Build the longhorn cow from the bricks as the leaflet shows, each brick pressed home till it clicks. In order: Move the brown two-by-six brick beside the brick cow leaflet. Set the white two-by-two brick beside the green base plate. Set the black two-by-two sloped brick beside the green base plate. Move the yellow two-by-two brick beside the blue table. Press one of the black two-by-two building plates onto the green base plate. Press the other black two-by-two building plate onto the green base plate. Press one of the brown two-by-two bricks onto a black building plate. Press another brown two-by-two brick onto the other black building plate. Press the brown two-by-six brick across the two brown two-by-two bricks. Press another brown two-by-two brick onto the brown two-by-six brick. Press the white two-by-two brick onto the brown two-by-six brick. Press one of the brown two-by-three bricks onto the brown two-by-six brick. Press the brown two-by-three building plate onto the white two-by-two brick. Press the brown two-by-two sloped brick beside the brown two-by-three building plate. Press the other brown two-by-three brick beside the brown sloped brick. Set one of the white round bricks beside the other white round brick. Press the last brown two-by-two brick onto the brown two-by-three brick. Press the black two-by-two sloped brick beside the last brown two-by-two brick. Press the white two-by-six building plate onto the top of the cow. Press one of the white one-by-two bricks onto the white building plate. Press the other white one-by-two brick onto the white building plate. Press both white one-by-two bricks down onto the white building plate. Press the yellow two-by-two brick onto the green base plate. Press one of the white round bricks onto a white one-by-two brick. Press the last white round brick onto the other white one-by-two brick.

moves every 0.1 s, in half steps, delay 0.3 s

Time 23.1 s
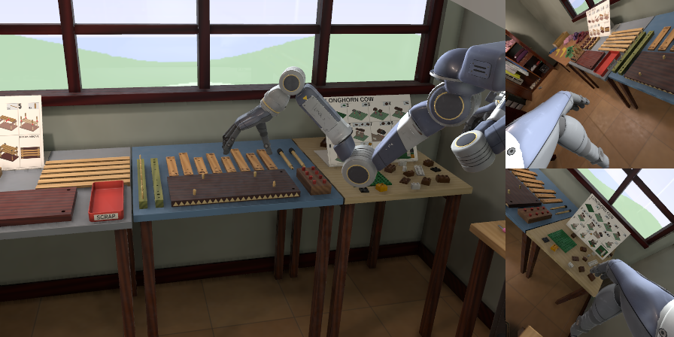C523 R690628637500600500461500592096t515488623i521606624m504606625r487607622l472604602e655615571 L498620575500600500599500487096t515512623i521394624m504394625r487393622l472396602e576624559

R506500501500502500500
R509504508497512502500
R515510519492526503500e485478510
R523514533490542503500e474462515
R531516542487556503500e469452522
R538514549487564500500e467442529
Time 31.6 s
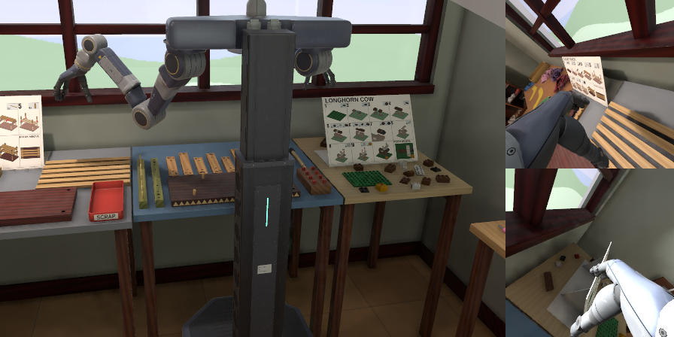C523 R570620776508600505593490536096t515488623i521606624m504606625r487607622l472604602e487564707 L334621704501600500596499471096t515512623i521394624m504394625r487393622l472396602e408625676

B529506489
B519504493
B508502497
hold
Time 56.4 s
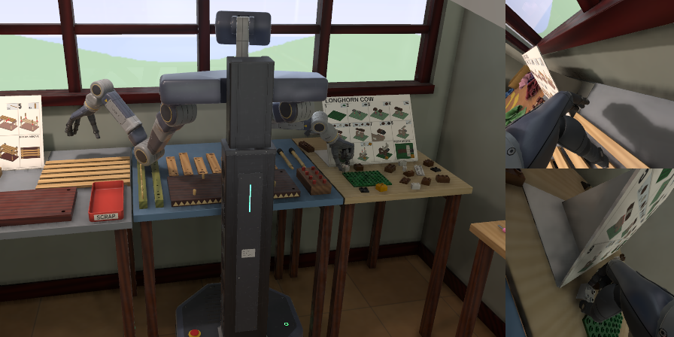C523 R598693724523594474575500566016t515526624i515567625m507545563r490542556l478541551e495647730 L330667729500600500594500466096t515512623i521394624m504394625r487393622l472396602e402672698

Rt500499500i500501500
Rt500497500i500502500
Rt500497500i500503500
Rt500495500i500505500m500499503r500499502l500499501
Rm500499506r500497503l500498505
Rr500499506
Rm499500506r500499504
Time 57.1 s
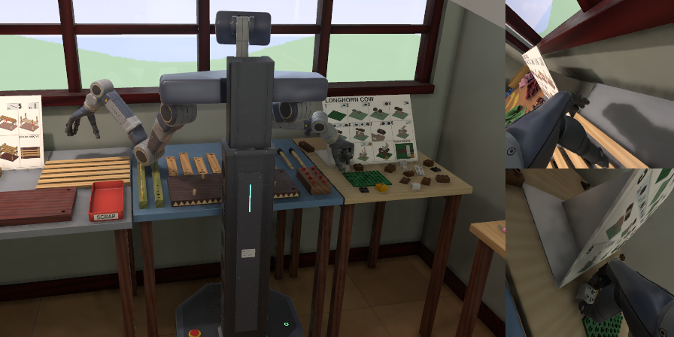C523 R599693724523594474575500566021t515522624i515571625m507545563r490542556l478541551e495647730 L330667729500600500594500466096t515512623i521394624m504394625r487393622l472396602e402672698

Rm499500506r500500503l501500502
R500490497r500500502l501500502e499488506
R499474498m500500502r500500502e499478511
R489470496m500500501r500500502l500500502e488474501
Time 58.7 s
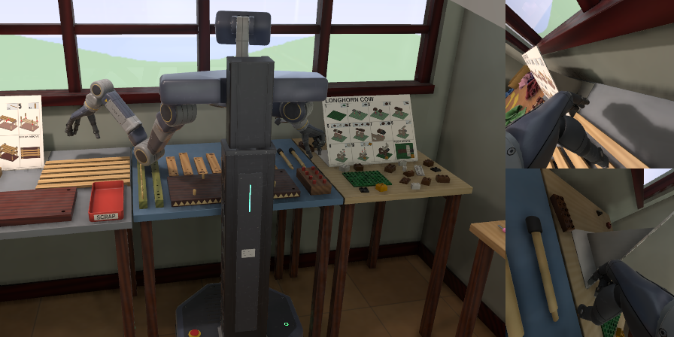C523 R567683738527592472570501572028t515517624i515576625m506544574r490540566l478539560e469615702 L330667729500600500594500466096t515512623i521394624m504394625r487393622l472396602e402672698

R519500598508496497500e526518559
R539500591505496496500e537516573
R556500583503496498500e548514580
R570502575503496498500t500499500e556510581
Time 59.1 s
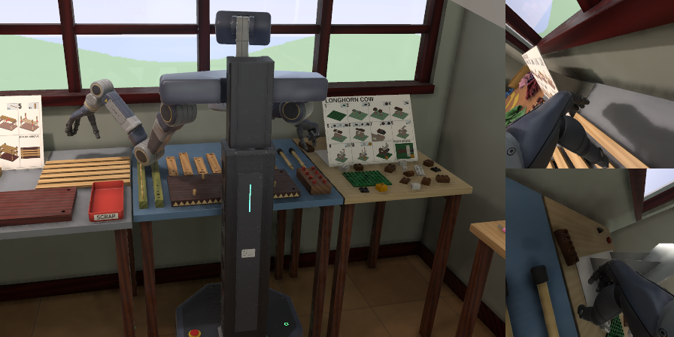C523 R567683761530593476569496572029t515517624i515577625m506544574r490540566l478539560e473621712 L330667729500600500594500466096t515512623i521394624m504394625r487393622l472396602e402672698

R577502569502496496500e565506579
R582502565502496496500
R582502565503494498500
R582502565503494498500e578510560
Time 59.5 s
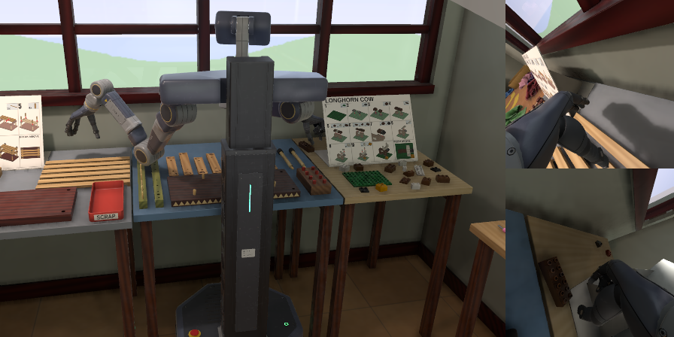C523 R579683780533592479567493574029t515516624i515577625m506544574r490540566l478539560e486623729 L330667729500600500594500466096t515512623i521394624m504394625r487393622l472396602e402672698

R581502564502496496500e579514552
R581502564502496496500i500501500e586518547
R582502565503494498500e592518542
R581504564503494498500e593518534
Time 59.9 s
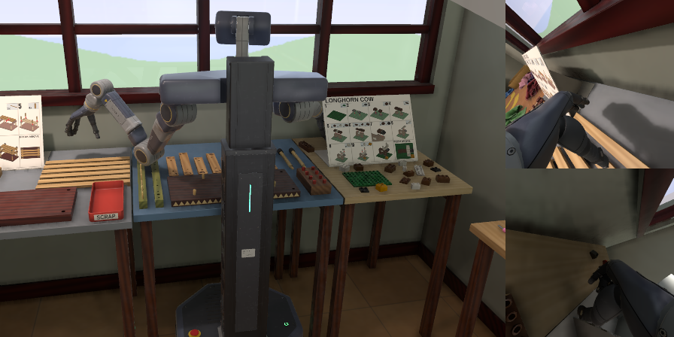C523 R597684795536591480564491576030t515516624i515577625m506544574r490540566l478539560e503625743 L330667729500600500594500466096t515512623i521394624m504394625r487393622l472396602e402672698

R581504564502496496500e597520526
R574502561502496496500e600520520
R565502553503496498500e593516511
R549502540
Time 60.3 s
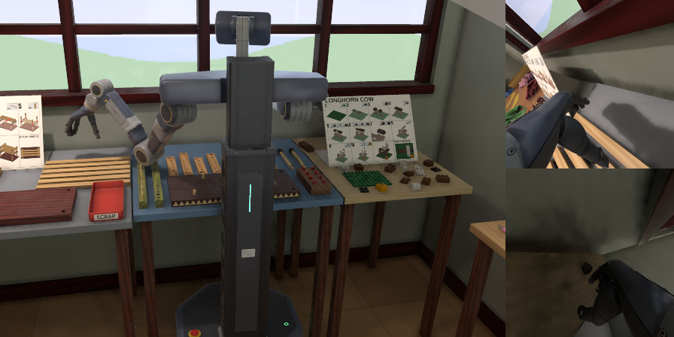C523 R615684810538591482561490578030t515516624i515578625m506544574r490540566l478539560e524629751 L330667729500600500594500466096t515512623i521394624m504394625r487393622l472396602e402672698

R533500525502498499500
R517498512502498499500
R507498502
hold
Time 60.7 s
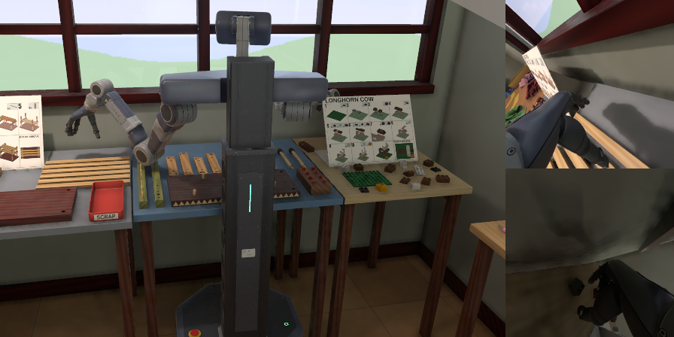C523 R628685821540590483559488579030t515516624i515578625m506544574r490540566l478539560e541632752 L330667729500600500594500466096t515512623i521394624m504394625r487393622l472396602e402672698

hold
hold
hold
hold
hold
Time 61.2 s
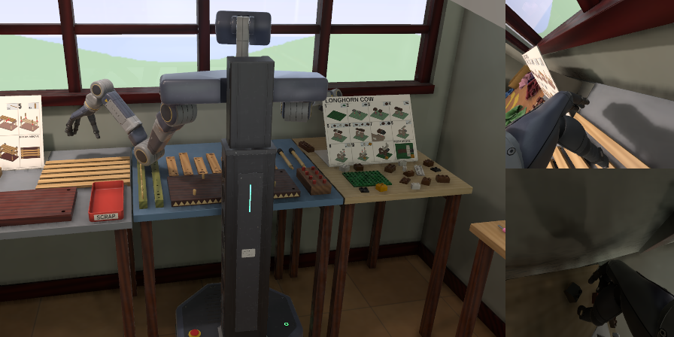C523 R630685822541590484559487580030t515516624i515578625m506544574r490540566l478539560e542632752 L330667729500600500594500466096t515512623i521394624m504394625r487393622l472396602e402672698

R499498498
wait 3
R503512500
R502524503
R501526502
R500522500
R500520497
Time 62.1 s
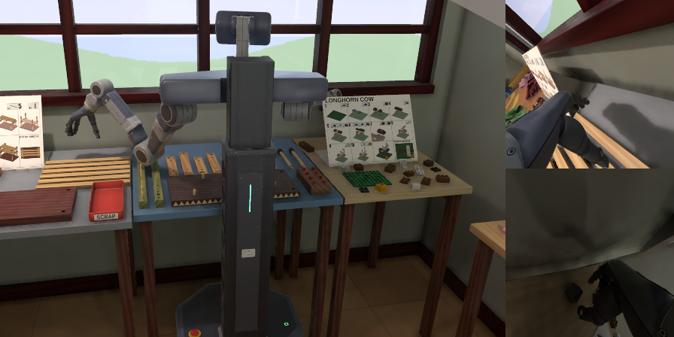C523 R630687823541590484559487580030t515516624i515578625m506544574r490540566l478539560e544634752 L330667729500600500594500466096t515512623i521394624m504394625r487393622l472396602e402672698

R500518497
hold
R500502497
Rt500504500i500496500
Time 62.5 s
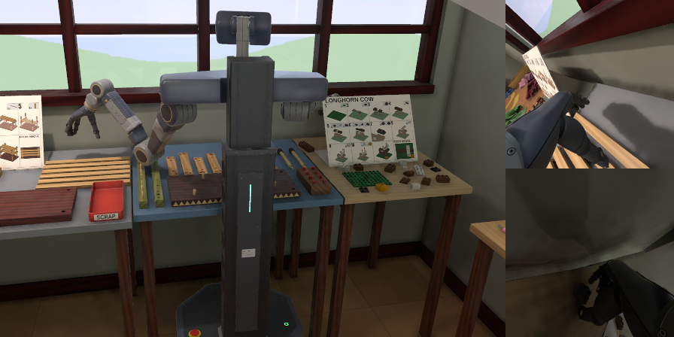C523 R630692823541590484559487580030t515516624i515578625m506544574r490540566l478539560e545637751 L330667729500600500594500466096t515512623i521394624m504394625r487393622l472396602e402672698

Rt501512500i500488500
Ri500488500
Rt501511500i500492500
Rt501499500i500498500
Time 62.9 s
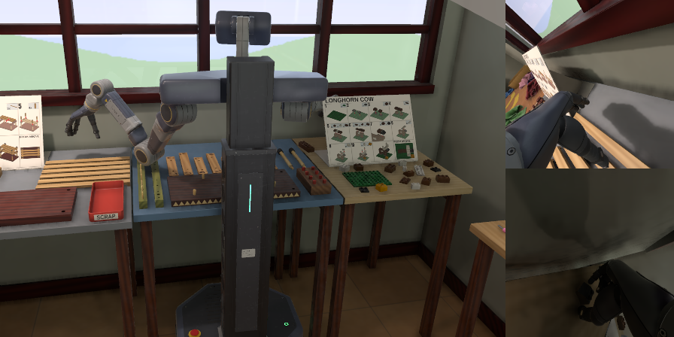C523 R630693823541590484559487580024t514519624i515574626m506544574r490540566l478539560e545637751 L330667729500600500594500466096t515512623i521394624m504394625r487393622l472396602e402672698

Rt501508498i501489497m500500499r500500499l501500499
Rt502516495i503480494m500500497r500500497l501500497
Rt503523493i504476492
Rt502516496i502485496m500500497r500500497l501500497
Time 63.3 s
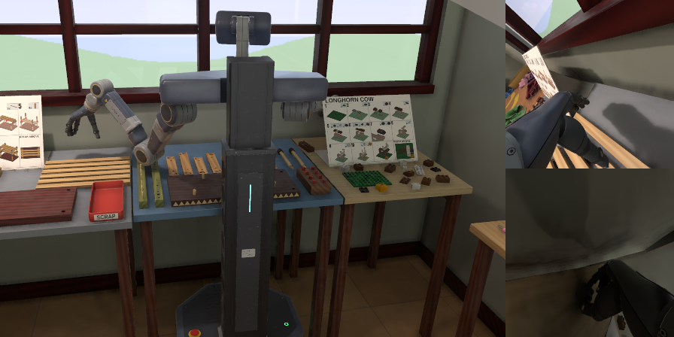C523 R630693823541590484559487580017t514524624i515568626m506544574r490540566l479539560e545637751 L330667729500600500594500466096t515512623i521394624m504394625r487393622l472396602e402672698

Rt501509498i500491498m500500497r500500497l501500497
Rt502509498m500500497r500500497
Rm500500497r500500497l500500498
Rm500500497r500500497l500500498
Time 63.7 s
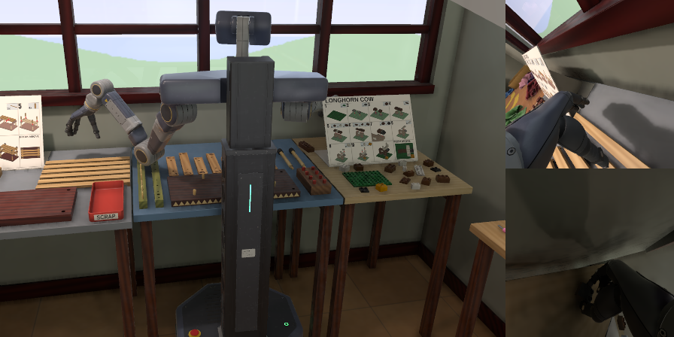C523 R630693823541590484559487580016t514525624i516567625m506544570r490540562l479539556e545637751 L330667729500600500594500466096t515512623i521394624m504394625r487393622l472396602e402672698

R500496497
R498484497m500500497r500501498l500501498
R491470492
R478470479500504500500
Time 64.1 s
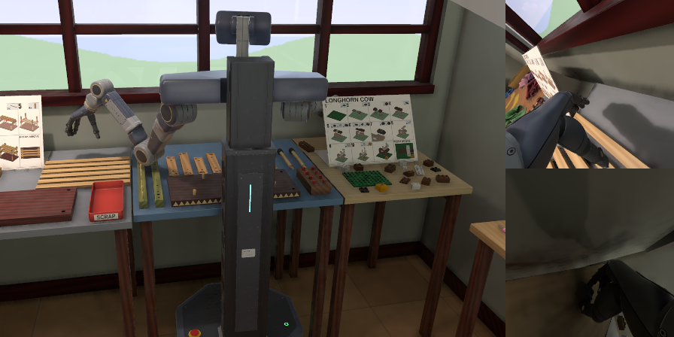C523 R630693823541590484559487580016t515524624i515567625m506544566r491540558l479539553e545637751 L330667729500600500594500466096t515512623i521394624m504394625r487393622l472396602e402672698

R463478466500506500500m500501498r499501499l500501499e434486501
R445480449500508500500e408486494
R432478437500510500500t501512497i502488497r499502499e398488487
R427476433499510498500t500515496i502486496l500501500e397490477
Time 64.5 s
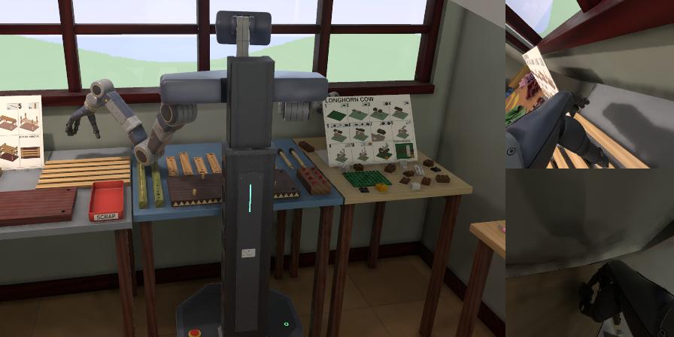C523 R625688819540590483561487579016t515524624i515567625m506544564r490541557l479540552e536634752 L330667729500600500594500466096t515512623i521394624m504394625r487393622l472396602e402672698

R424478430499510498500t501517496i503484495e401492469
R423478428500510500500t502519495i503481494e406494462
R423478431498512501500t502522494i503479493e410496454
R423476431498512501500t503523493i503479492e415498447
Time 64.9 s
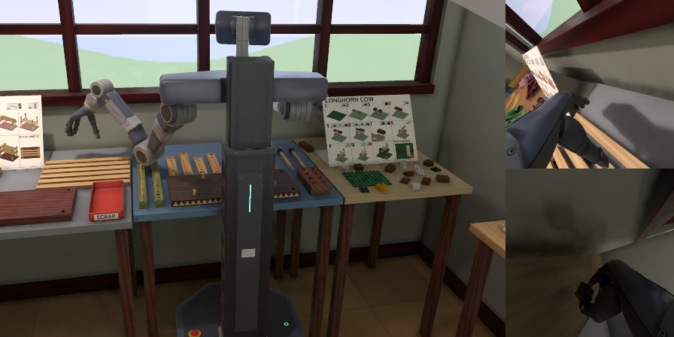C523 R609683805540590481566487574016t514525624i515567625m506545562r490542556l478542551e512631747 L330667729500600500594500466096t515512623i521394624m504394625r487393622l472396602e402672698

R424476430500512500500e421502442
R424476430500512500500e426506436
R423476431498510501500e434504432
R423478431498510501500e436502426
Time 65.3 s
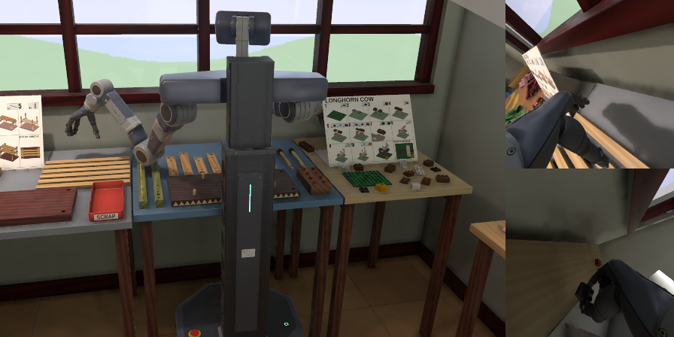C523 R592679789538590478572487568016t514525624i516566625m506545562r490542556l478542551e493630735 L330667729500600500594500466096t515512623i521394624m504394625r487393622l472396602e402672698

R423478431500512500500e442504421
R424476433500512500500e450508417
R425476432498512501500e456506415
R427478427498512501500e463506412
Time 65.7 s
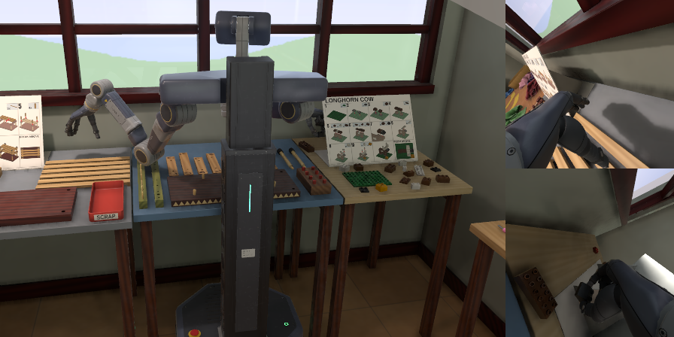C523 R574674774536590475577487563016t514525624i516566625m506545562r490542556l478542551e478630718 L330667729500600500594500466096t515512623i521394624m504394625r487393622l472396602e402672698

R435480424500512500500e469504410
R465488418500514500500e482506425
R500496413498516501500e490506449
R538506419498514501500e498504481
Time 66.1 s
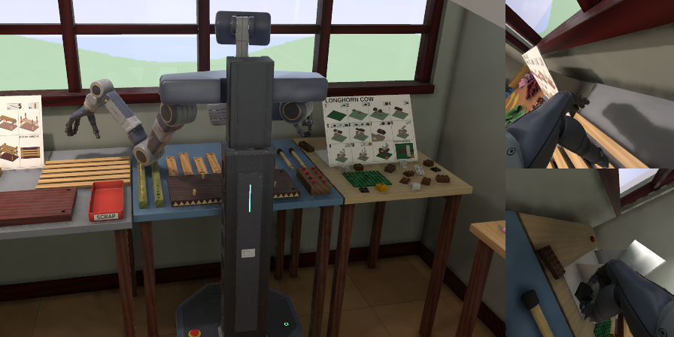C523 R558669758534590472582487556016t514525624i516566625m506545562r490542556l478542551e469632697 L330667729500600500594500466096t515512623i521394624m504394625r487393622l472396602e402672698

R568514428498512501500t503520494i501483495r500501499e501500514
R582516433500512500500t503512497i500490498l500500499e509496541
R586516435500512500500t503515496i501488497e511496555
R587516436500510500500t502517495i502484495e517496570
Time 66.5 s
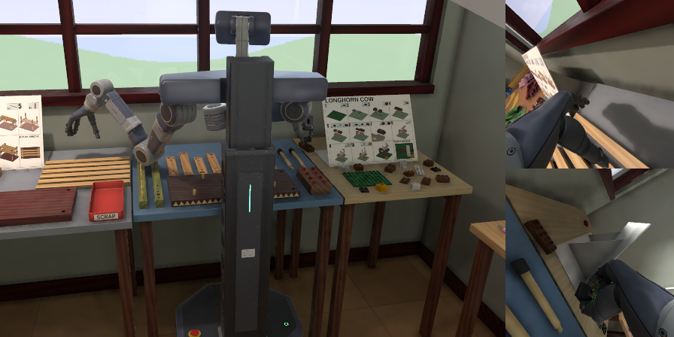C523 R564670740530590468587487547016t514525624i516566625m506545562r490543556l478542551e468632692 L330667729500600500594500466096t515512623i521394624m504394625r487393622l472396602e402672698

R586518437500510500500t502519495i503481494e530492586
R586518437499510498500t502521494i504479493e541490597
R587518436499510498500t502522493i504478493e558502605
R586516435502510499500e578522604
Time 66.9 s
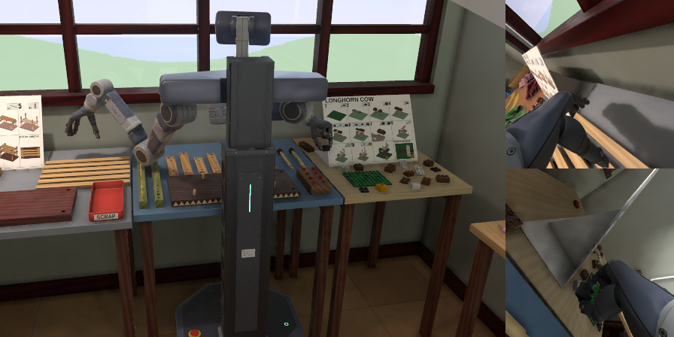C523 R583674726527590466591488540016t516525624i515567625m506545562r490543555l478542550e473630708 L330667729500600500594500466096t515512623i521394624m504394625r487393622l472396602e402672698

R586516435502510499500
R587518436500510500500
R587518436500508500500
R586518437502508499500
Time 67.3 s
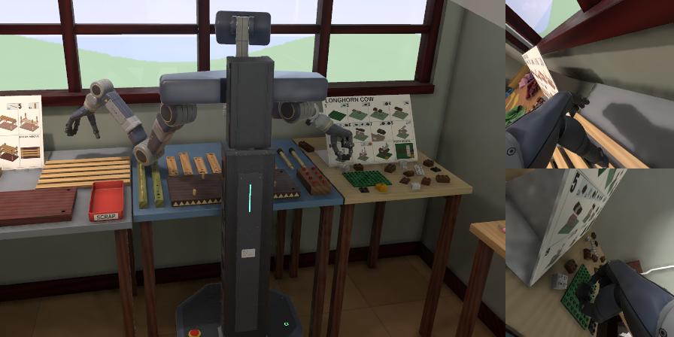C523 R602678712524590463594487532015t516525624i516567625m506545562r490543555l478542550e490635731 L330667729500600500594500466096t515512623i521394624m504394625r487393622l472396602e402672698

R584518436502510499500
R586518435500510500500
R584518436499510498500
R581518438500510497500e611526499
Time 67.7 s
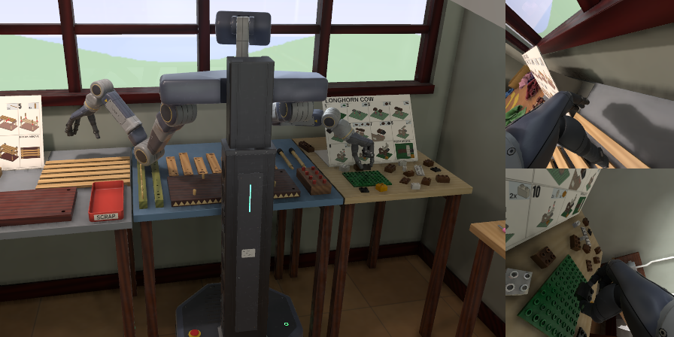C523 R620682698521590462596488525015t516525624i516567625m506545562r490543555l478542550e518651742 L330667729500600500594500466096t515512623i521394624m504394625r487393622l472396602e402672698

R575516443502510499500
R558514454500508500500
R541514468
R522518483500502497500
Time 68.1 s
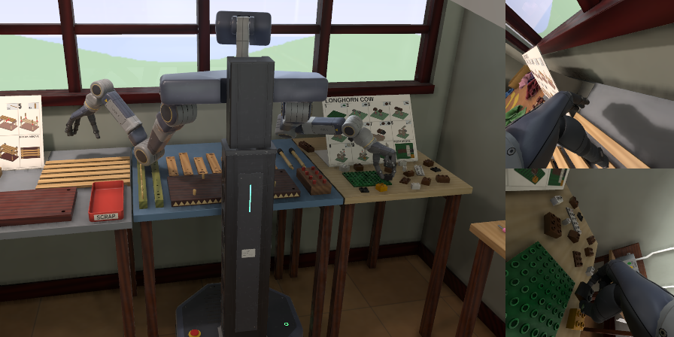C523 R638686684518590460598488517015t516525624i516567625m506545562r490543555l478542550e544657742 L330667729500600500594500466096t515512623i521394624m504394625r487393622l472396602e402672698

R508520494t500515496i501485495
R502516499t500508498i501491498
R500512500i501491498
R500510500
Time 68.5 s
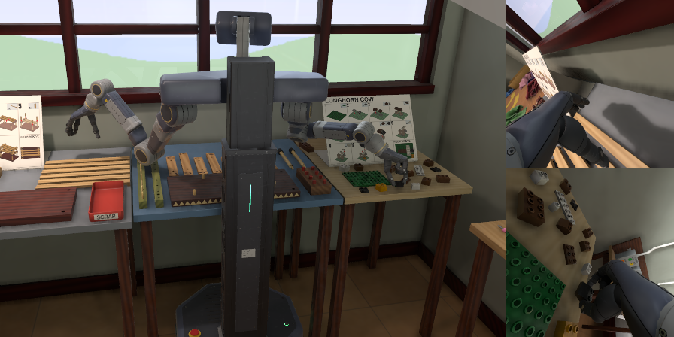C523 R644691680518590460598487515016t516525624i516567625m506545562r490543555l478542550e550660739 L330667729500600500594500466096t515512623i521394624m504394625r487393622l472396602e402672698

R499506498t501510498
hold
R502500499
R502500499
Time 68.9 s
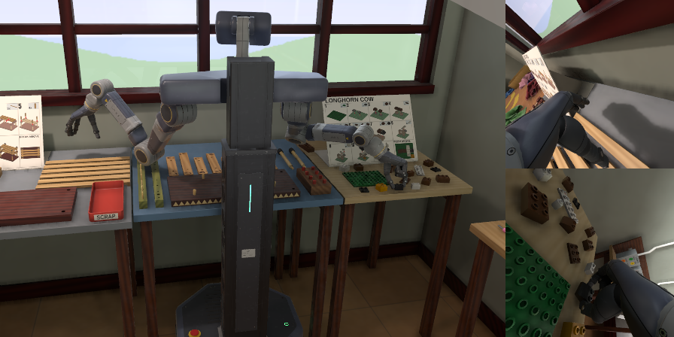C523 R644693680518590460598487515017t515524624i516567625m506545562r490543555l478542550e549662739 L330667729500600500594500466096t515512623i521394624m504394625r487393622l472396602e402672698

hold
hold
hold
R500502497
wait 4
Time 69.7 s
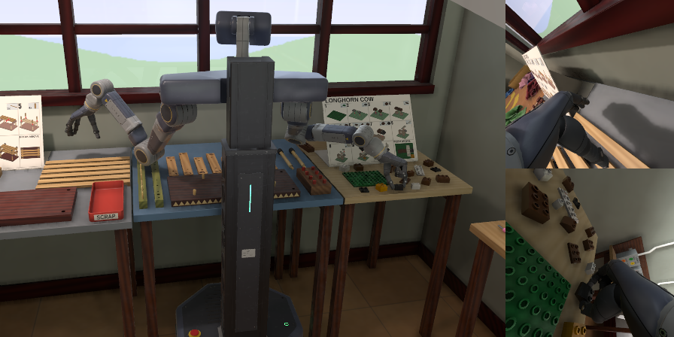C523 R644693680518590460598487515017t515524624i516567625m506545562r490543555l478542550e549662739 L330667729500600500594500466096t515512623i521394624m504394625r487393622l472396602e402672698

hold
R500500500
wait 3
Rt500505499i500495499
Rt500499500i500499500
Rt500498500i500502500
Rt500498500i500503500
